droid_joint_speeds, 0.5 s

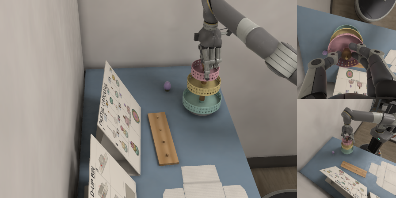R joints -41 52 -89 83 14 114 155, 625 -74 247, 0 0 -100, -56 83 0, 28, tips 0 -26 176, 30 14 175, 0 25 179, -30 95 176. Torso joints 693. Base. Camera 338 1482 1245, 26 -75 -61, -94 -34 1

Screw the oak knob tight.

[0.07, -0.33, 0.42, -0.01, -0.22, -0.33, -1.11, 0.74, 0.000, -0.011, -0.001, 0.000, 0.024, 0.004, 0.000, 0.009, 0.000, 0.000, 0.037, -0.021, 0.000, 0.000, 0.000, 0.000]
